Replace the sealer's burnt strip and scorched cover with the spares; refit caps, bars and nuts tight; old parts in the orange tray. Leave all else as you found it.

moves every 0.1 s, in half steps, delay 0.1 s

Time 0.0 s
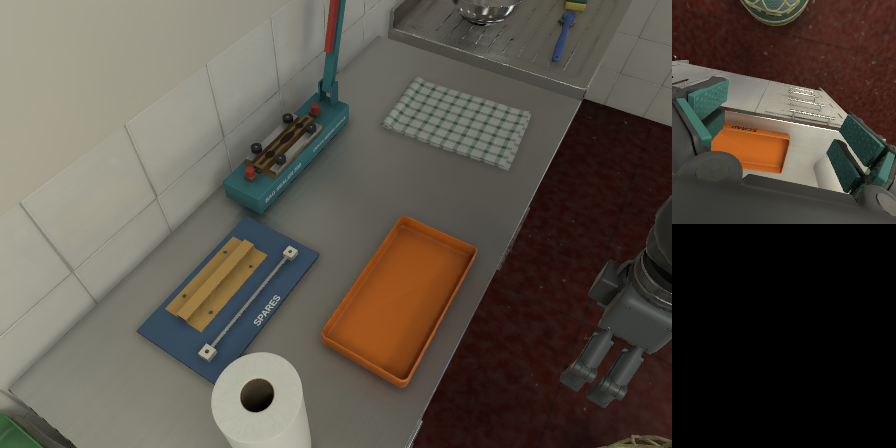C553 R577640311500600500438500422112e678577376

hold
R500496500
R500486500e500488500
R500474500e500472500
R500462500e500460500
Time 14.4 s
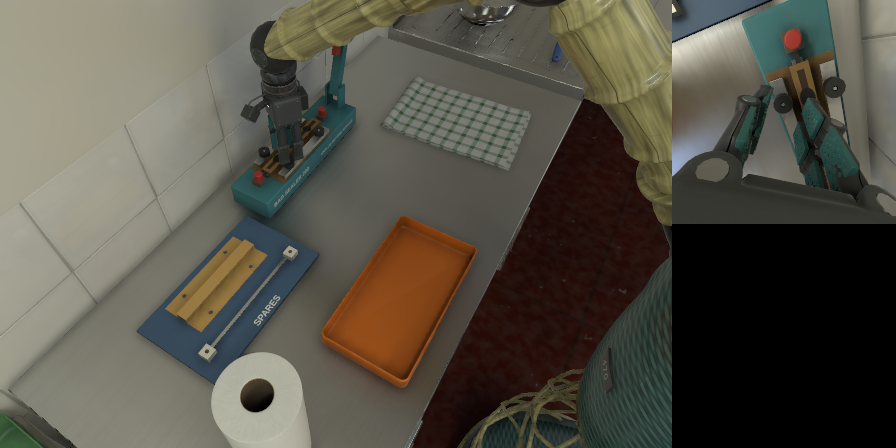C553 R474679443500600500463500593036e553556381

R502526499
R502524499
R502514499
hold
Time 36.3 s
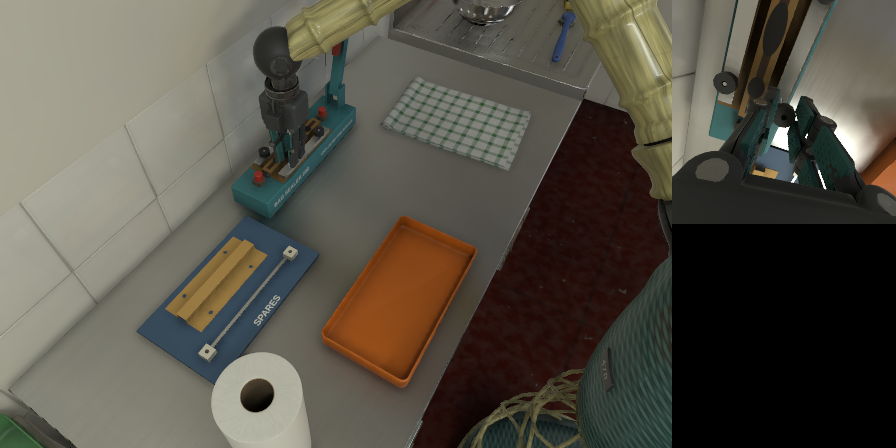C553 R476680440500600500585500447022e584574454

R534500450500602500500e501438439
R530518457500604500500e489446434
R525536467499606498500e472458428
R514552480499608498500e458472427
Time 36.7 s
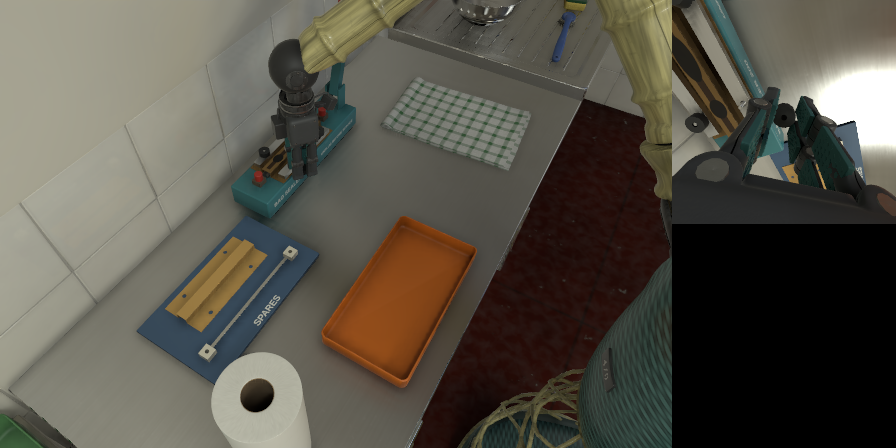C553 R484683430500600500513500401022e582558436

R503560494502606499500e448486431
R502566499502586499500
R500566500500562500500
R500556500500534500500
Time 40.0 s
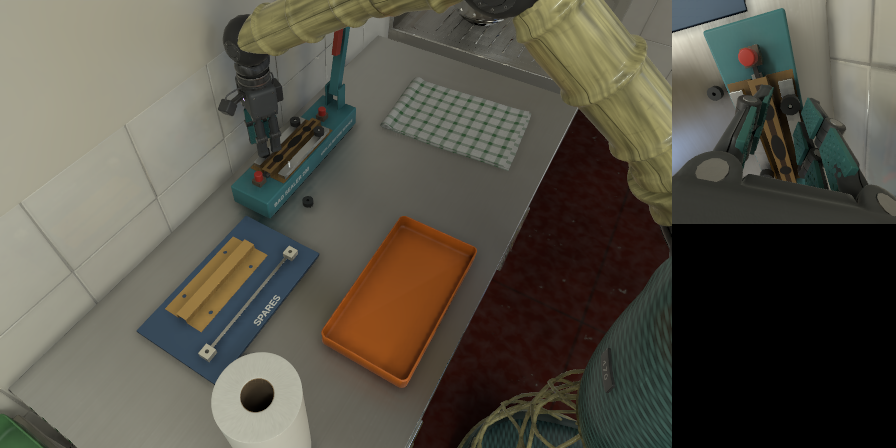C553 R461680451500600499458501591036e548564391

R498498501
R502498499500500500500
hold
hold
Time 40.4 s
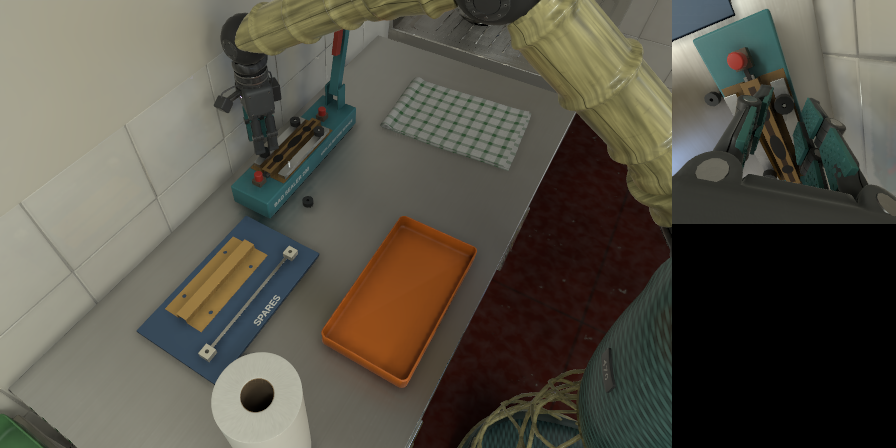C553 R461679452500600500462500593036e546566390

R502514499
R503528498
R503534498
R502530499500500500478
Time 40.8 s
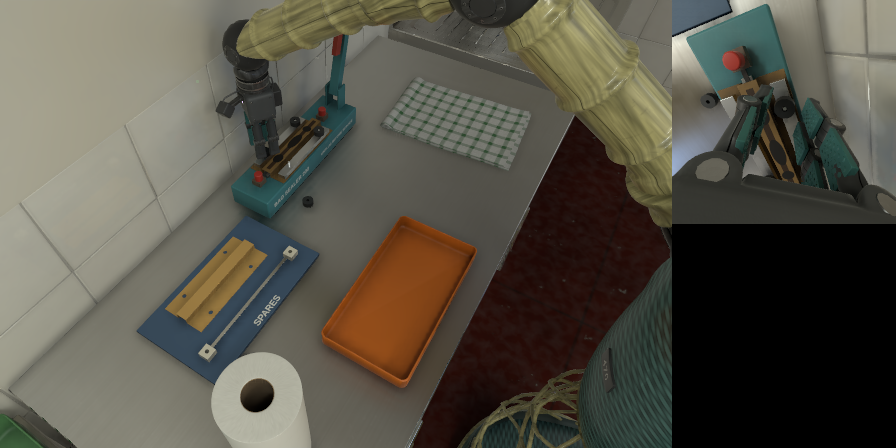C553 R461685452500600500462500593036e544568390

R499516498
hold
hold
R501498497500492500500
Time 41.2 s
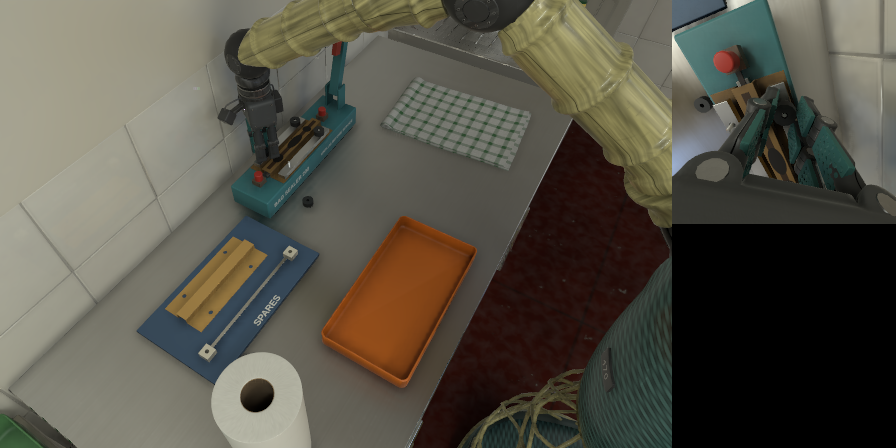C553 R461687452500600500462500593023e544569391

R502498499500454500500
R502498499498412501500e530486559
R503498498498392501500
R503498498497388499500
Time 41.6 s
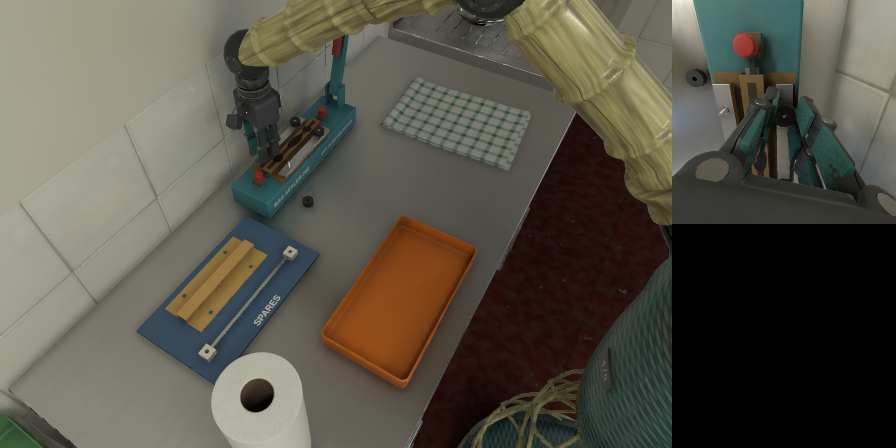C553 R461687452500600501427499568022e546567396

R503498498497388499500
R503498498497386499500
R503498498497386499500e536504578
R503498498497388499500
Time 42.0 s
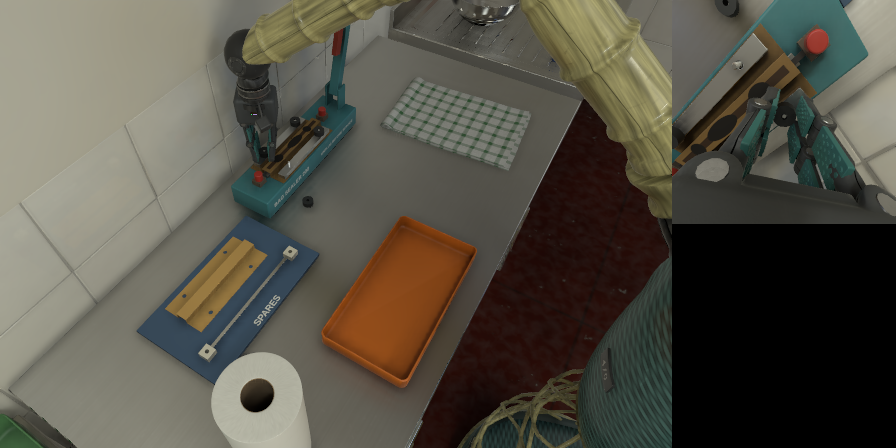C553 R460687452499600501400500492022e553566410

R506498499497388499500
R506498499499388498500
R506498499499388498500e532522571
R506498499499388498500
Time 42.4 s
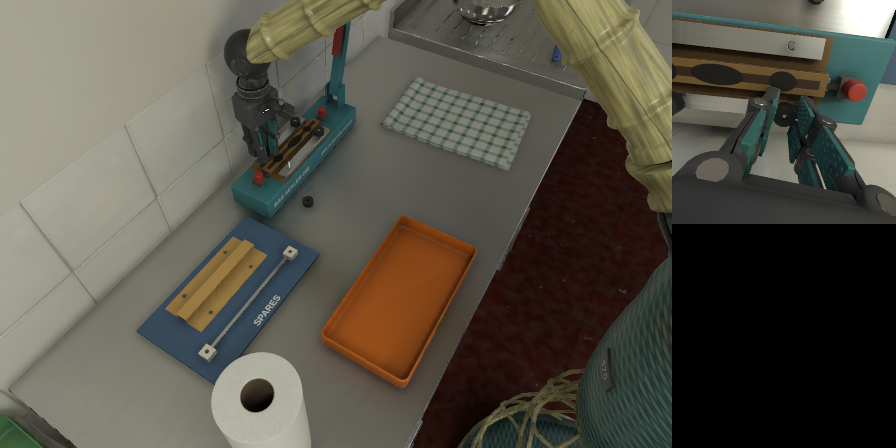C553 R460687452499600501439500421022e560568424

R506498499497388499500
R507498500499386498500
R507498500499388498500
R507498500499388498500e524536560
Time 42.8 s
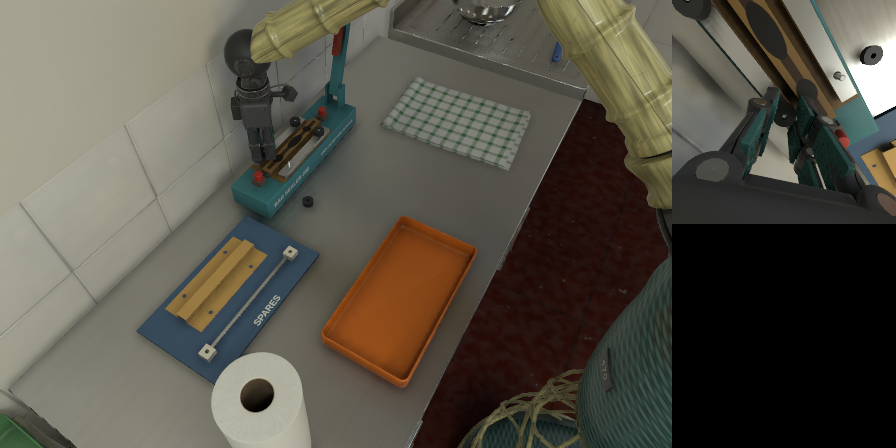C553 R460687451499600501528501404022e567575440

R507498500499388498500
R506498503499388498500
R506498503499386498500
R506498503499396498500e515538542
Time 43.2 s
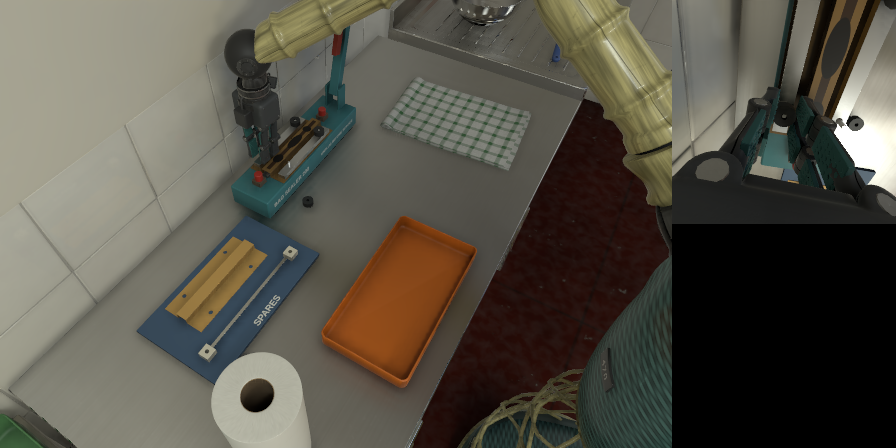C553 R460687451499600500590501457022e571582451

R506498503499434498500
hold
hold
hold
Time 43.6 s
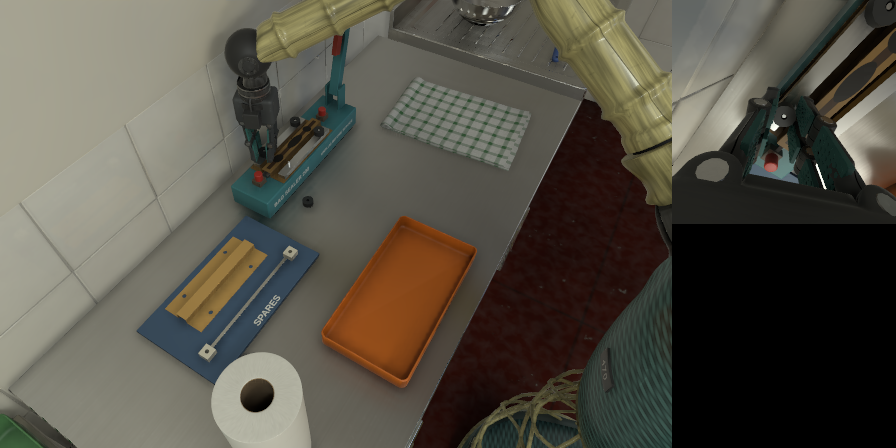C553 R460687451499600499599501484022e572585454

R504498502501546497511
R503498501501594497500
R503498501501612497500e483466459
R499498498502614499500
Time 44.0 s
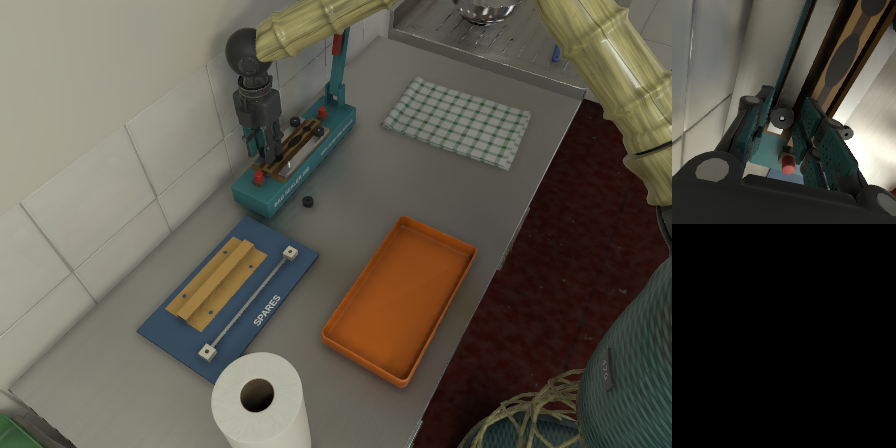C553 R461687452500600499582500443033e571582451

R500500500502616499500
R499498498502618499500e479466448
R501496497502618499500
R502498499502620499500
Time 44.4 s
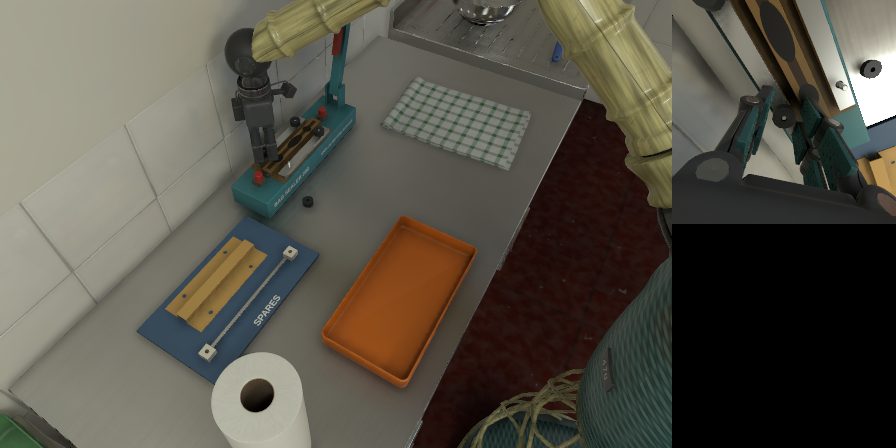C553 R460687452500600500509500400033e567575440

R499500498500620500500
R499498498500620500500
R500498500502618499500e473482437
R502498499502618499500
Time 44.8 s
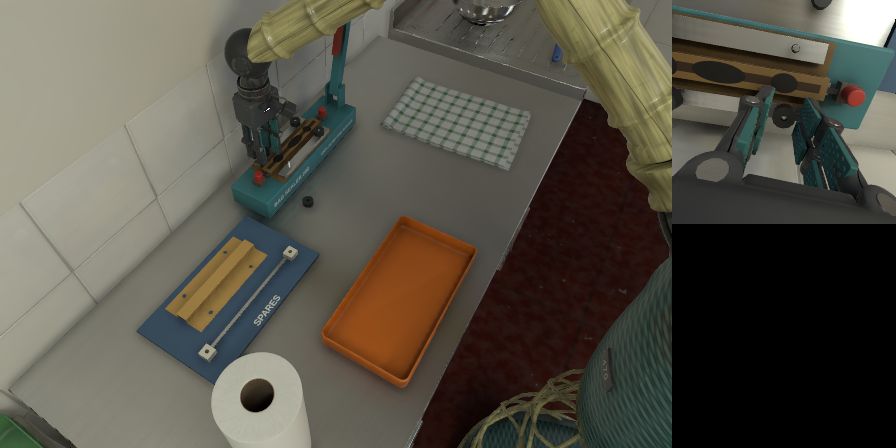C553 R460687452500600500427500431033e561568426

R501500497500618500500
R499500498500618500500
R499500498502620499500
R500500500502618499500
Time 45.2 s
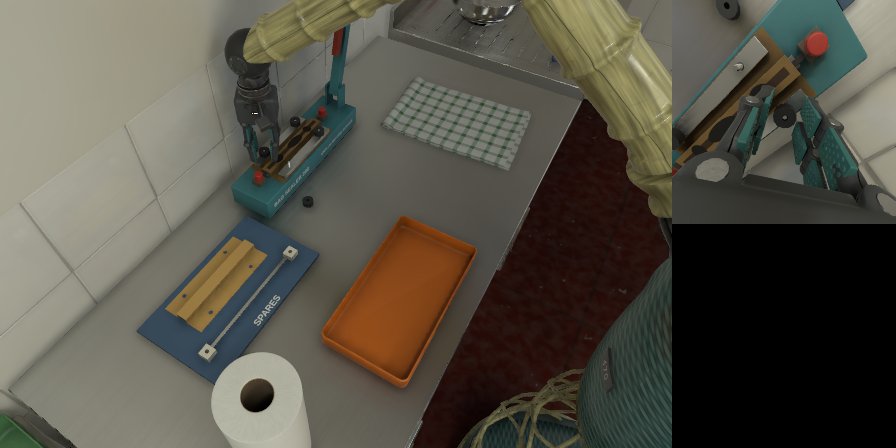C553 R461687452500600500401500513033e554566411

R502498499500618500500e468506433
R502498499500612500481
R500500500502538499500
R499500498500444500500
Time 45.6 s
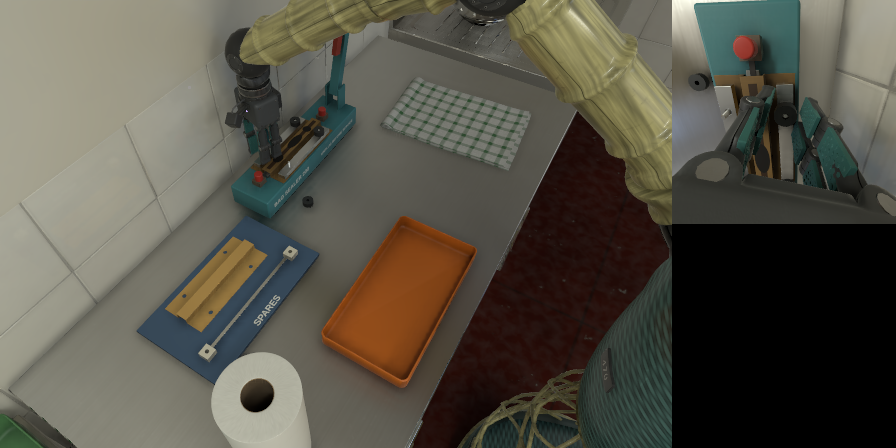C553 R461686452500600500441500581025e547567396

R502500499500392500500e534490570
R502500499498380501500
R502500499497378499500
R502500499497376499500
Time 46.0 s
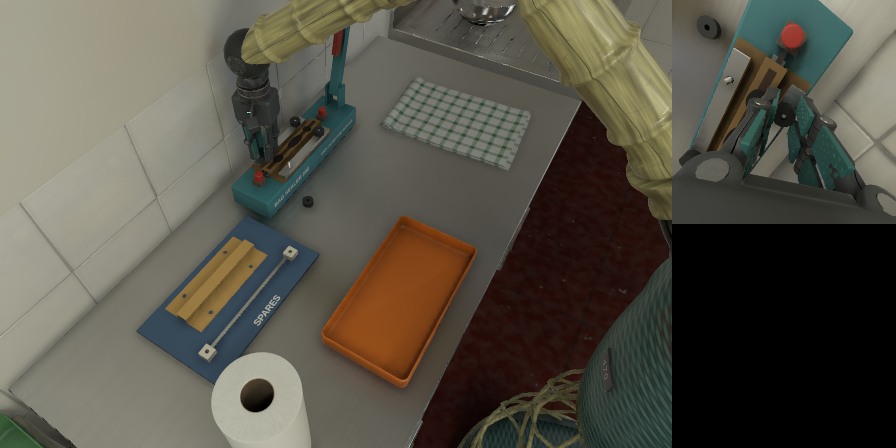C553 R460686452500600501400500507022e553566410

R502500499497378499500
R502500499497378499500
R502500499497380499500e535520579
R502500499497380499500
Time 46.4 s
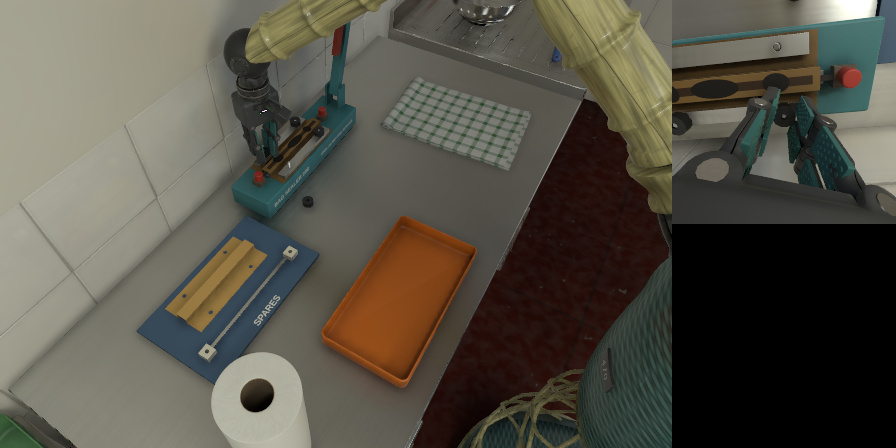C553 R460686452500600501425500434022e559567421

R502500499497378499500
R502500499497380499500
R502500499497380499500e529534569
R502500499497380499500
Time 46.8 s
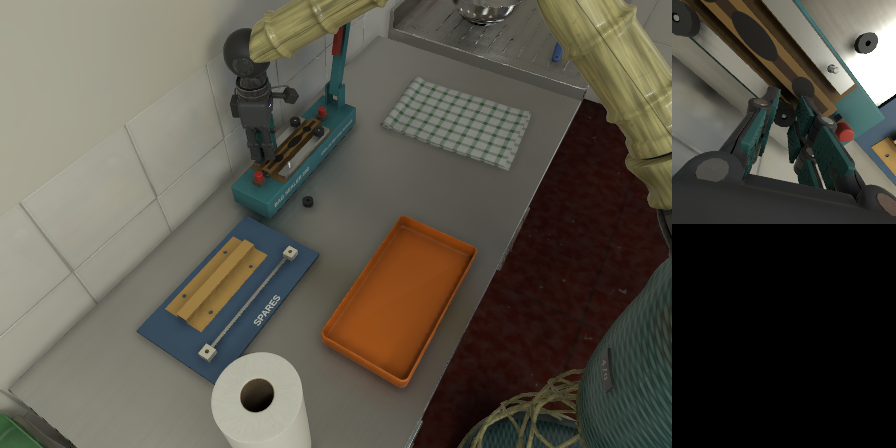C553 R460686451500600501504501400022e565572435

R503500501497382499500
R503500501497384499500e523540556
R503500501497384499500
R503500501497386499500
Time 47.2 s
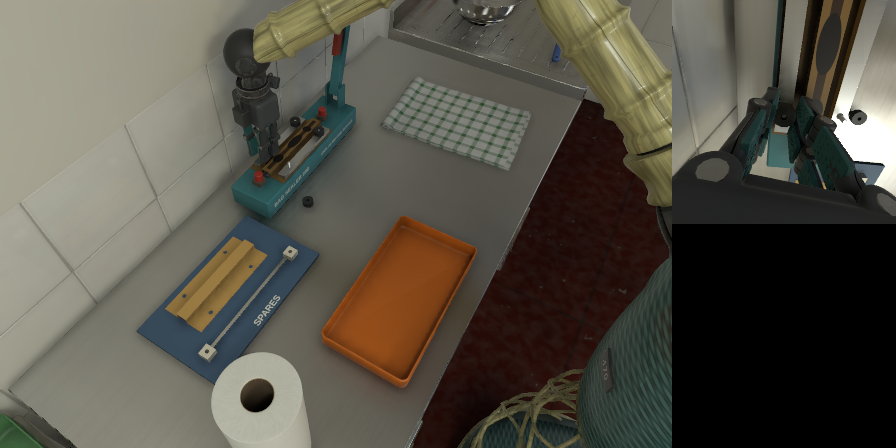C553 R460686451500600501580501440022e569579447

R503500501497416499500
R503500501499462498500
hold
hold
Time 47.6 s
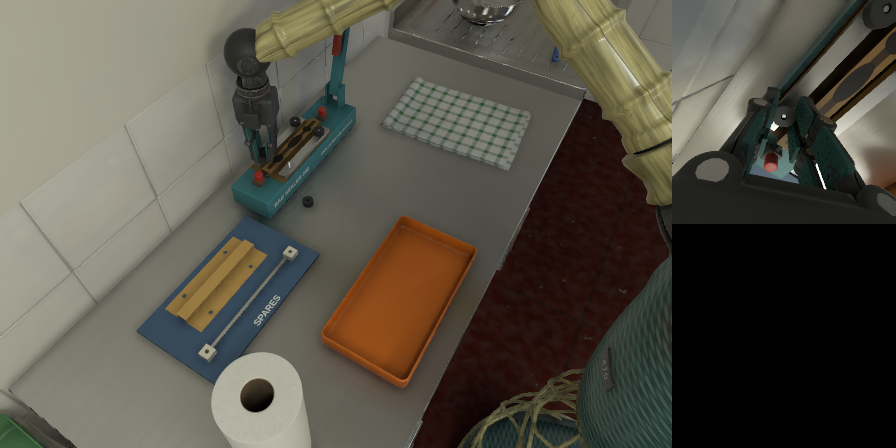C553 R460686451500600500599500485022e572584453

R502498499500500500500
hold
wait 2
R502500499500548500512
R502500499500596500500
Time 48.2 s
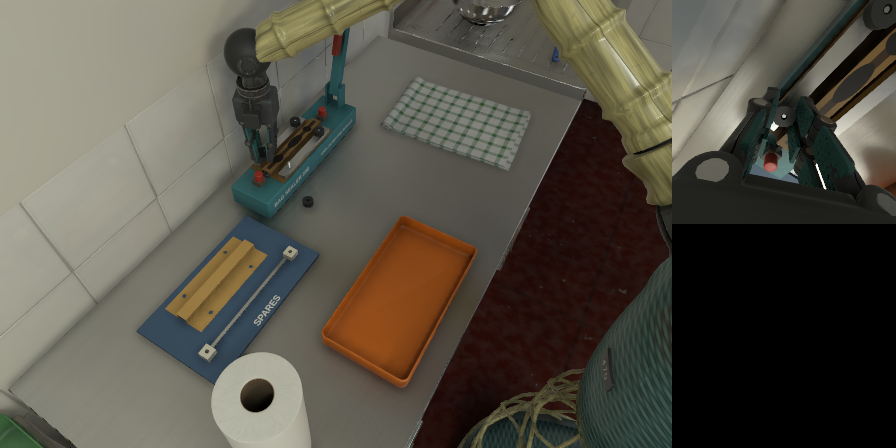C553 R460686451500600500598500481022e572585454

R502500499499614498500
R499496498500614500500e482468457
R500498500502616499500
R500498500502618499500
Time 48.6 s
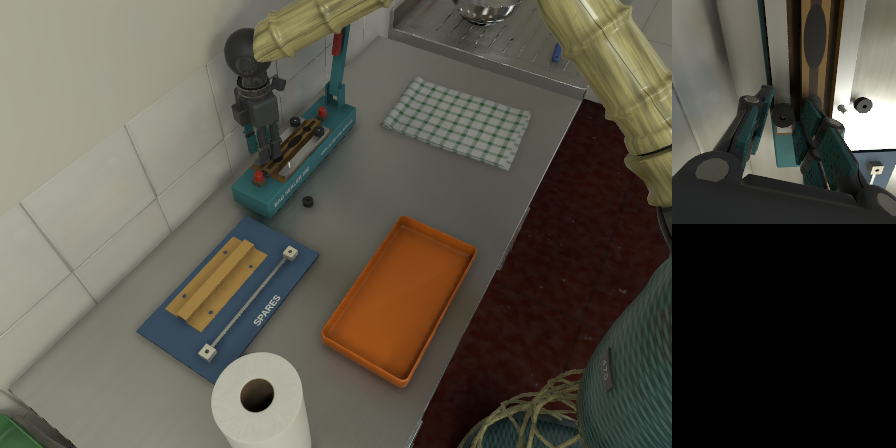C553 R461687451500600500551500414034e569578445

R499498498502618499500e477470444
R501498497502618499500
R500498500500620500500
R500498500500620500500
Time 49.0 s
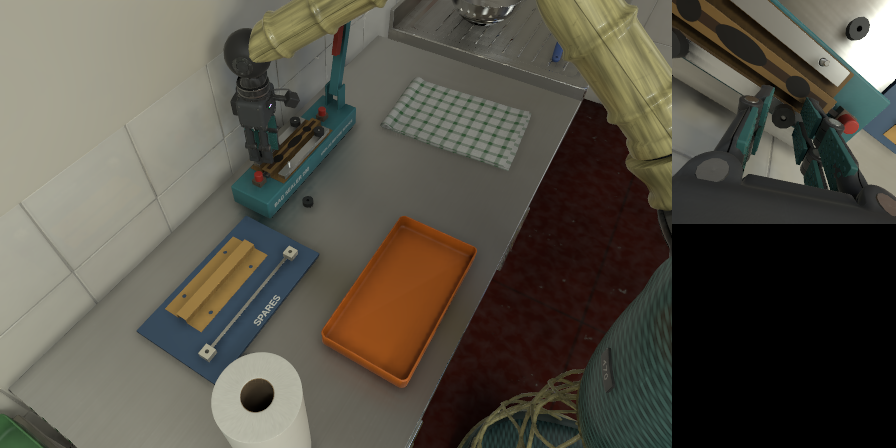C553 R461687451500600500465500406034e564571433

R499500498502620499500
R501500497502618499500e469484430
R501498497502618499500
R500498500502620499500
